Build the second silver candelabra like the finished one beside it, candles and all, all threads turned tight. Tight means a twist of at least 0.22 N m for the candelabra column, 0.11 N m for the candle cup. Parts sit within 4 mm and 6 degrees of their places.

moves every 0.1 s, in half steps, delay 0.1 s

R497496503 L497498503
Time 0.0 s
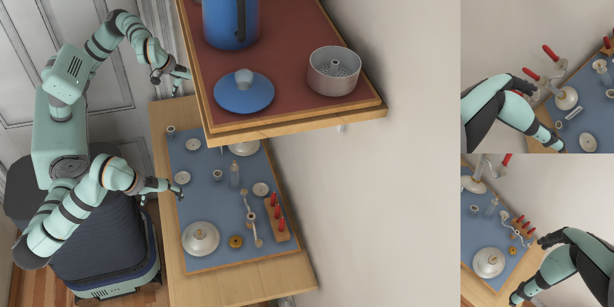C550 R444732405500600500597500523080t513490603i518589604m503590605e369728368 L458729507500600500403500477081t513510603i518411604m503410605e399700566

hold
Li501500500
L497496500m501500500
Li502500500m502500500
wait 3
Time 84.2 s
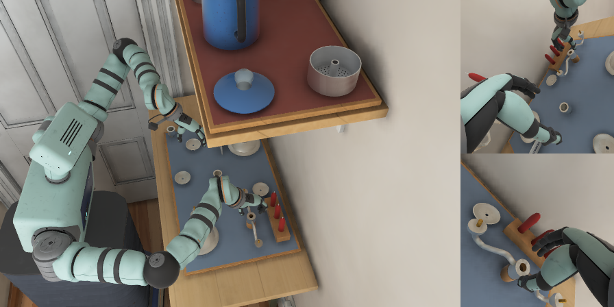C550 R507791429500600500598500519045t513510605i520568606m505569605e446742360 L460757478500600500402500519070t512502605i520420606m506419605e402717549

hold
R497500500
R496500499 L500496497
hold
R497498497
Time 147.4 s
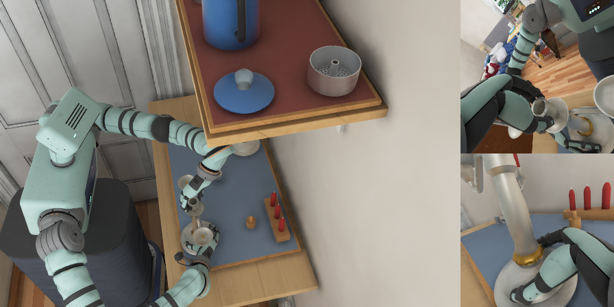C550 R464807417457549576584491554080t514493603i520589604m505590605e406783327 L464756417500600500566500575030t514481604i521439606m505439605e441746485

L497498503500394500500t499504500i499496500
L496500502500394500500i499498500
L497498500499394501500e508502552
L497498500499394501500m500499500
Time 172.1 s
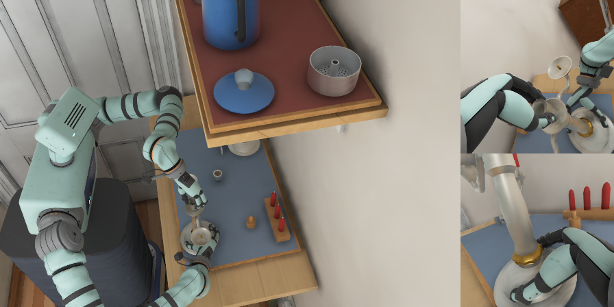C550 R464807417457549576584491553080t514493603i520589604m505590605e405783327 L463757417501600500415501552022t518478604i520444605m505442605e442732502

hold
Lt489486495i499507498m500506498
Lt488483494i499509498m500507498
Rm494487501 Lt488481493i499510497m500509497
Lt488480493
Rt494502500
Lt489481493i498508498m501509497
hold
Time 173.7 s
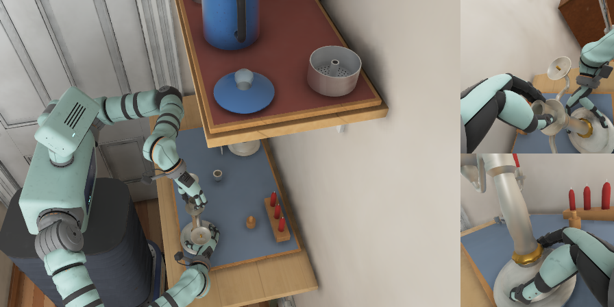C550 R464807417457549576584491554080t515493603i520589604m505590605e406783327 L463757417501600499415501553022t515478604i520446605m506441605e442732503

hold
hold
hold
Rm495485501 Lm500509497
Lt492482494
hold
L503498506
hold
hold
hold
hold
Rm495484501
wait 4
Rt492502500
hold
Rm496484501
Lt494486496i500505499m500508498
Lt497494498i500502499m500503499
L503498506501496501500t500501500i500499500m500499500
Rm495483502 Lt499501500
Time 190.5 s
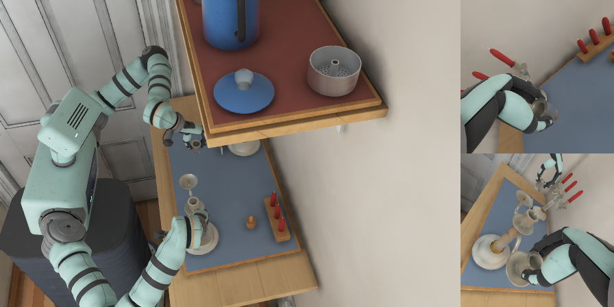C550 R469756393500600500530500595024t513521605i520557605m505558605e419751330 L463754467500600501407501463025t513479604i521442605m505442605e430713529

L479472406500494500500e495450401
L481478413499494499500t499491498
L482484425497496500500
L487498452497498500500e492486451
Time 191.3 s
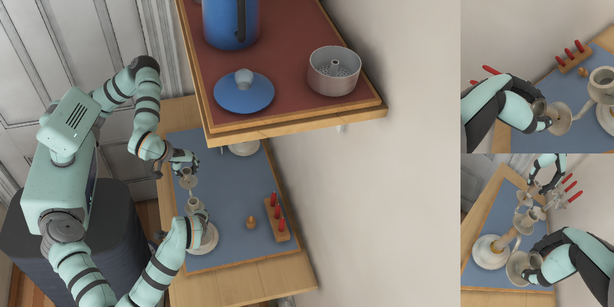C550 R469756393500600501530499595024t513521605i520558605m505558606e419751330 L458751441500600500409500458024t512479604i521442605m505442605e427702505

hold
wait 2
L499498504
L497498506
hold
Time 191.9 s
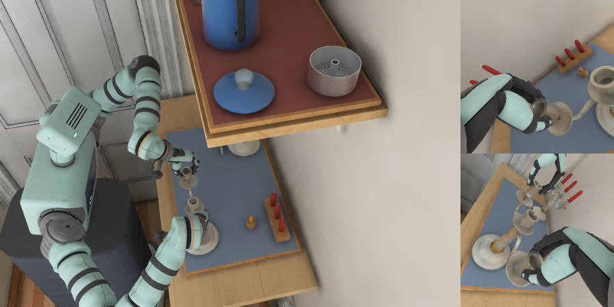C550 R469756393500600501530499595024t513521605i520558605m505558606e419751330 L458751442500600500409500458024t512479604i521442605m505442605e427702506

hold
hold
L497506503t501491498i499505498
L497514503
L499514501
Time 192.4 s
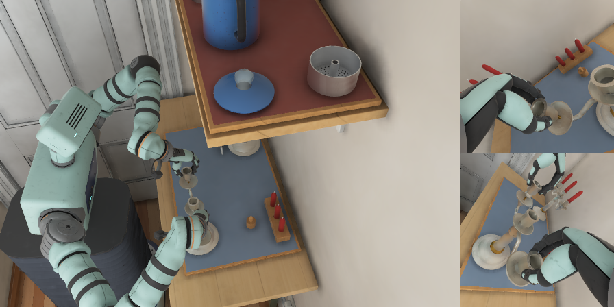C550 R469756393500600501530499595024t513521605i520558605m505558606e419751330 L458752442500600500409500458024t512479604i520443605m505442605e427703506

L499510501
L499508501
L497508503
L497506503
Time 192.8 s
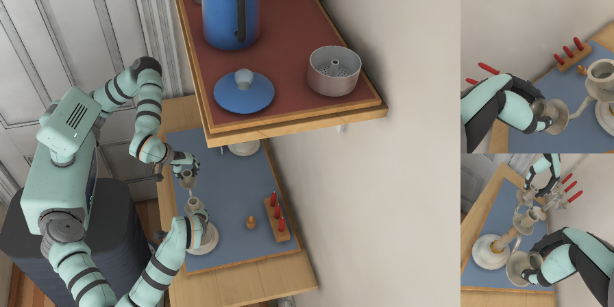C550 R469756393500600501530499595024t513521605i520558605m505558606e419751330 L458755442500600500409500458024t512479604i520443605m505442605e428704506

hold
hold
hold
Re493480496
Re477450489
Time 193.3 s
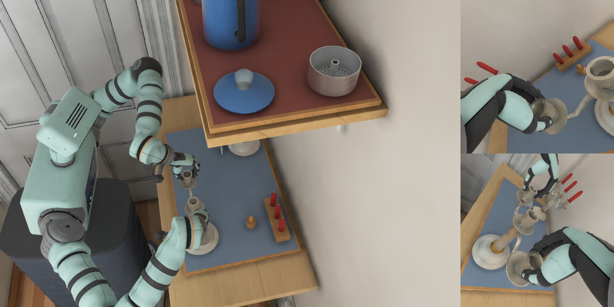C550 R469756393500600501530499596024t513521605i520558605m505558606e418749329 L458756442500600500409500458024t512479604i520443604m505442605e428704506

Re476444491
Re477446495
Re480452501
Re473436499 Le504502498
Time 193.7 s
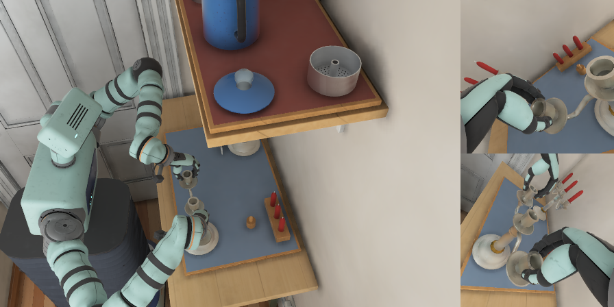C550 R469756393500600500530500595024t513521605i520558605m505558606e414741328 L458756442500600500409500458024t512479604i520443604m505442605e428705506

Re466420501
Re479448505
Re487462507
Re489464509
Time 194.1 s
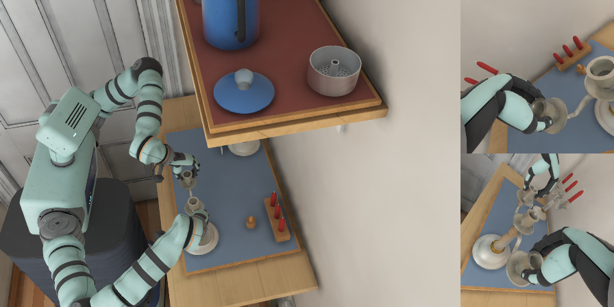C550 R469756393500600501530500596024t513521605i520558605m505557606e408727328 L458756442500600500409500458024t512479604i520443604m505442605e428705506

Re492468509
Re495474509
hold
hold
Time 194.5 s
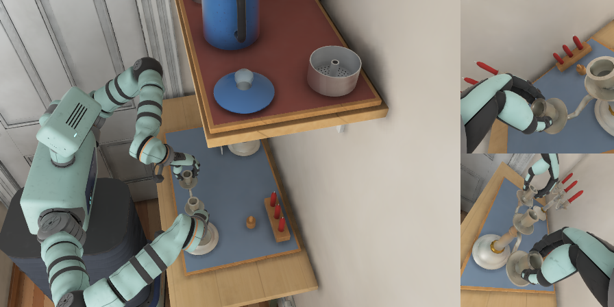C550 R469756393500600501530499596024t513521605i520558606m505557606e405722329 L458756442500600500409500458024t512479604i520443604m505442605e428705506

hold
R497498503499540499500 L497498503499536501500
R496498502497580500500 L497498503499574501500
R497498503500592500500t502510497 L497498503499588499500e549598574
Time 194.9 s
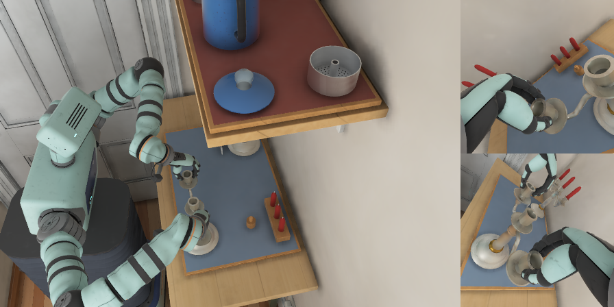C550 R469756393500600500549500587024t513521605i520558606m505558606e402721328 L458756442499600500403499476024t512479604i520443604m505442605e432711513

R497498503501594499500 L497498503499590499500
R496498502500594500500 L497498503500588500500
R497498503500594500500 L499498504500588500500
R497498503500594500500e524460533 L499498504500588500500e519608526
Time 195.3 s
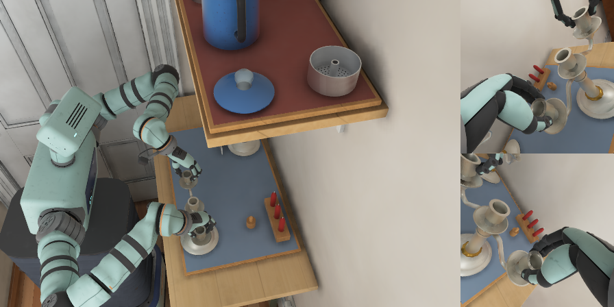C550 R469756393499600500594501534024t514521604i520558605m505557606e400718329 L458756442500600500409500542024t512479604i520443604m505442605e440733525

R496498504499594499500 L499498504500588500500
R496496504499594499500 L500498503499588501500
R497496503499594499500 L499498501499588501500e509570484
R499498504499594501500e535432588 L499498504499588499500
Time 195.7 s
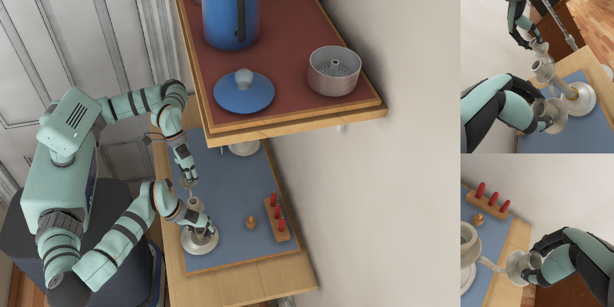C550 R469756393500600501593500463024t514521604i520558605m505557606e407706340 L458756442499600500456499590024t513479604i520443604m505442605e442751525

R499498504499594501500t500508498i499495499m500496499 L499498501499588499500t500493499i499504500m501503500
R497498503497594500500t500503500i500499500m500499500 L499498501500588500500t500498500i500501500m500501500
R497496503497588500500t501500500i500501500m500501500 L499498501500582500500t500501500i500499500m500499500
R497496503499554499500t501499500i500502500m500502500 L499498501501550499500t500502500
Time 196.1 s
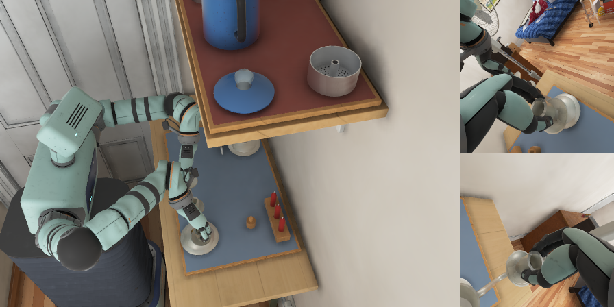C550 R469756393500600500547500412025t513520604i520558606m505558606e411693361 L458756442499600500521500598026t513480605i520442605m505441605e444755517

R497498503500508500500t501498500i500502500m500502500 L499498501501506499500t500502500i500498500m500498500
R497496500500456500500i500503500m500502500 L496496502501456499500t500503500i500498500m500498500e496510518
R497494500500416500500t500495500i500506500m500506500 L496496502501416499500t500504500i500496500m500496500
R494494500500400500500i500505500 L496494499500398500500
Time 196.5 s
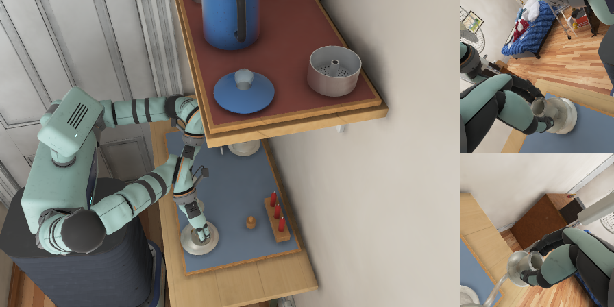C550 R469756394500600500554500416030t514518604i520561606m505561606e410696353 L458756443500600501512499599031t513482605i521439605m505439605e443755521

R494496500500394500500t499497500m500503500 L496496499499394499500t500503500e491462538
R499496499500392500500 L497496500499392499500
R499496499500394500500 L497496500499392501500
R499496499500394500500 L497498500499394501500m501499500e485402486
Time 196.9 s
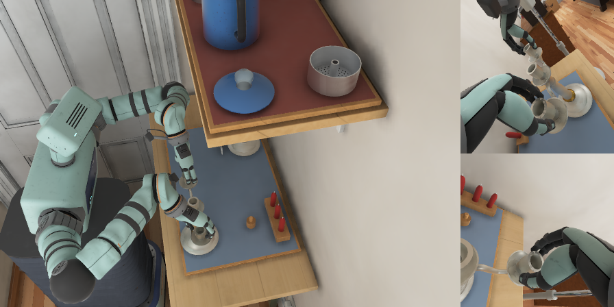C550 R469756394499600499598500481038t513515604i520565606m505565606e404713333 L458756442500600501435499576036t513485604i521436605m505436605e441740527

R497498500503392500500 L496498502500394500500i499499500
R497498500503394500500 L497496500500392500500
R500496500501394501500t500503500i500496500m500496500 L497494500499392499500t500497500i500502500m500503500
R501496501501392501500t500506500i500494500m500494500 L499496501499392499500t500495500i500504500m500505500e452398414
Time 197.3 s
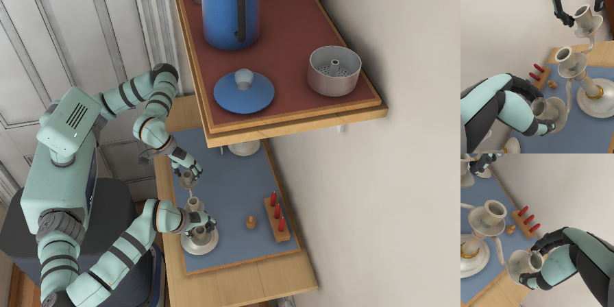C550 R469756393500600499581501559038t513515604i520565606m505565606e400721327 L457756442499600500400499504037t513486604i520436605m506435605e433714516

R500496503503400500500i500494499m500494499 L500496503500400500500t500495500
R499496504501440499500t500505500i500494500m500499499e526500511 L500496503500440500500t500495500i500504500m500505500e460446440
R499496504501490499500t500504500i499499500 L497494503500490497500t500496500i500504500m500505500
R496496504500544500500t500502499i499498499m500497499 L493496504499544499500t500501500
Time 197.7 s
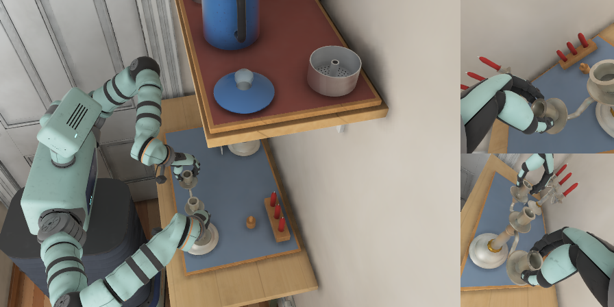C550 R470756393500600500537500593027t513520604i521560606m505560605e404722328 L458756442500600500414500450028t513481605i520440605m505441605e425701504

R494498503499584501500t500506499i499496499m500495499 L494498503499584501500t500498499i500499500m500501499
R496496504500600500500t501509498i499493499m500493499 L497498503500602500500t500494499i500501500m500503499
R497496503499604499500i499494499m500495499 L497498503500608500500t500490498i499504499m500505498
R497496503499606499500t502510498i499494499m500494499 L496498502500608500500t500489498i499505499m500506498
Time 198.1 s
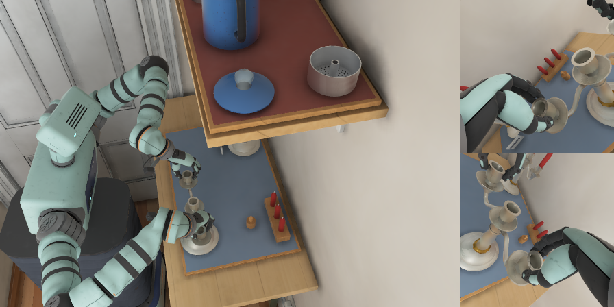C550 R469756393499600500584501554025t512521604i520559605m505559605e399720327 L458756442500600500401500511026t513480604i520440605m505441605e435719522

R497496503499608499500e525454538 L499498501497606500500i499506499m500507498e530624550
R497496503500608500500 L499498501499606501500
R497496503499608499500 L497498503500608500500e519602507
R497496503499606499500 L497498503500608500500
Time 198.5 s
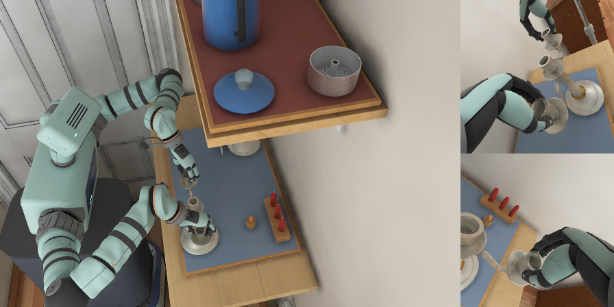C550 R469756393499600501597501475025t512521604i520558605m505558605e406708338 L458756442499600500440499580025t513479604i520441605m505442605e441743529

R497496503497606500500t502508498i500496499m500496499 L499498501500606500500t501492498i500503499m500504498
R497496503497608500500t501503500i500499500m500499500 L499498501499606499500t500497500i500501500m500502500e514542450
R497496503497600500500t500499500i500501500m500501500 L497498503499600499500t500501500i500499500m500499500
R499496501497560500500t500499500i500501500m500502500 L497496500499560499500i500499500m500499500
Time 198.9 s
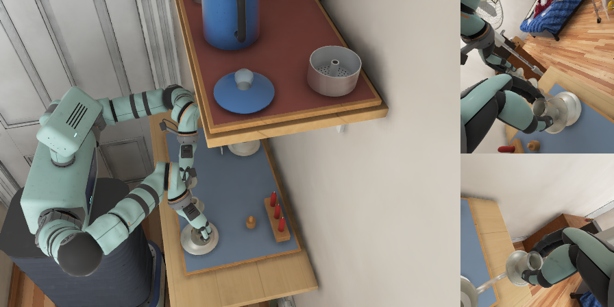C550 R469756393500600501549501413026t512520605i520559605m505558605e412694360 L458756442499600500517500599026t513479605i520440605m505441606e443752520

R499496501499512499500t500498500i500502500m500502500 L497498500501510499500t500502500i500498500m500498500
R496496502500458500500t500498500i500503500m500502500 L496498502501456499500t500503500i500498500m500498500
R494496500500416500500t500495500i500505500m500505500 L494496500501416499500t500505500i500495500m500495500
R496496499500398500500 L494496500500400500500t500505500i500496500e488476544
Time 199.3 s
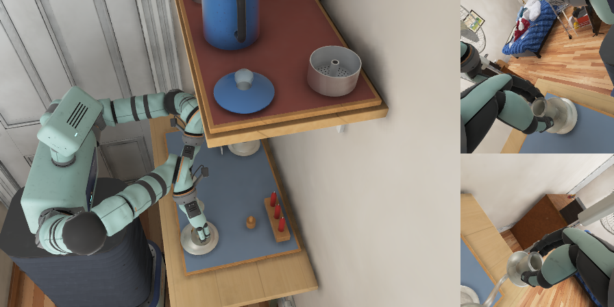C550 R469756394499600500555501417031t512518605i520561605m505561606e410697352 L458756443500600500510500600031t513482605i520438605m505439606e442750524

R496498499500396500500t501497500 L497496500500394500500i500498500
R499498499500394500500 L499498499500394500500
R499498499501394499500 L497498500499394499500e486420500
R499498499501394499500 L497496500499394499500
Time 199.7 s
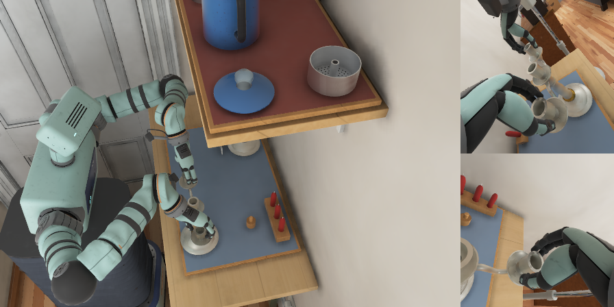C550 R469756394499600499598500482038t512514605i520565605m505565606e404714333 L458756442500600501435499576038t513486605i520435605m505435606e439735529

R497496500500394500500 L497496500499392501500
R497496500501394501500e482526478 L497496500499392501500
R499498501501394501500t500504500i500497500m500497500 L497496500500394500500t500496500i500503500m500503500
R501496501503392500500t500506500i500495500m500494500 L499496501501392499500t500494500i500505500m500506500
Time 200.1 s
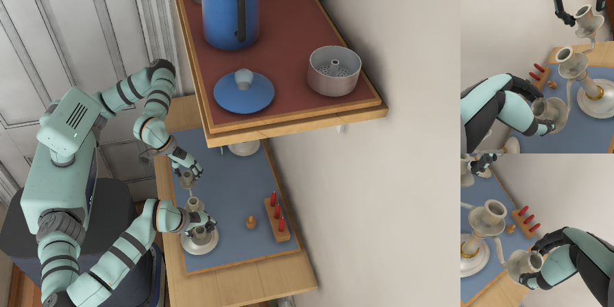C550 R469756393500600499581501559038t513514605i520565605m505565606e400721327 L458756442499600500400499504038t513486605i520435605m505435606e432711516

R501496501503400500500t500506500i500495500 L499496501500400497500i500505500e451426407
R500496503503438500500t500505500i500495500m500494500 L499494501499438499500t500495500i500505500m500506500
Rt500501499i500498499m500498499 Lt500498500i500503500m500502500
Rt500504499i500497499m500498499 L496496504500496500500t500496499m500502499
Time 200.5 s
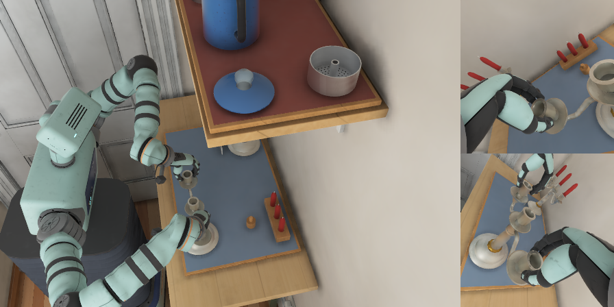C550 R470756393500600501535499594027t513520605i520561606m505559606e405723329 L458756442500600500414500448028t512481605i520441605m505441606e424700503

Rt501508498i499495499m500497498 Lt501491498i499502499m500503498
Rt501510498m500496499 Lt501488497i499503499m500504498
R497496503499508499500t501510498i499495499m500495498 L496498502500510500500
R497496503497546500500 L496498502499548501500t500489498i500505499m500505499
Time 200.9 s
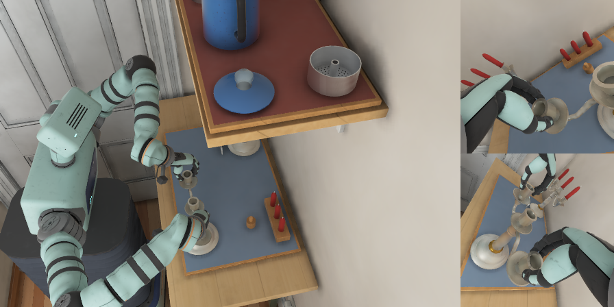C550 R469756393500600501536499593025t512522604i520560605m505559605e404722328 L458756442500600500414500449025t513479604i520442605m505442605e425700503

R496496504499586501500 L496496504499586501500m500506499e552572585
R494496506500602500500m500495499 L496496504500604500500
R496496504501606499500 L497498503500606500500t500491498
R497496503500608500500 L497498503499606501500
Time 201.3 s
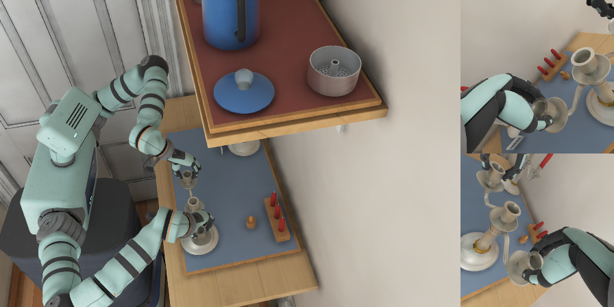C550 R469756393499600500584501554025t512522604i520559605m505559605e399720327 L457756442500600501401500511025t513479605i520442605m506441606e435719522

R497496503499608499500e526454539 L496498504499608501500e530626553
R497496503499608499500 L496498504499608499500
R497496503499608499500 L497496503499608499500
R497496503497608500500 L497496503500608500500e517582483
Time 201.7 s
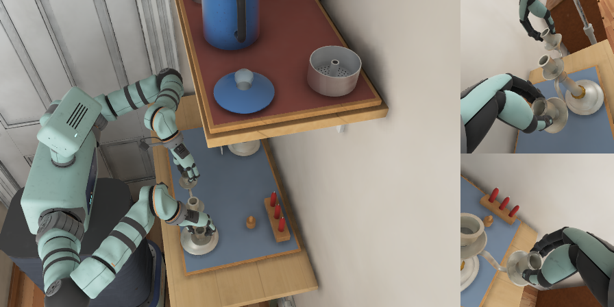C550 R469756394499600501597501475024t512522604i520559605m505559605e406708338 L458756442500600500440500580025t513478604i521441605m506441606e440742530

R497496503497608500500t502507499i500496500m500496499 L497498503501608501500t500493498i499504499m500505498
R497496503497608500500t501502500i500499500m500499500 L497498503500608500500t500498500i500501500m500502500
R496496502497600500500t500499500i500501500m500501500 L497498503499600499500t500501500i500499500m500499500
R496496502499560499500i500502500m500502500 L497496503499560499500t500502500i500499500m500499500
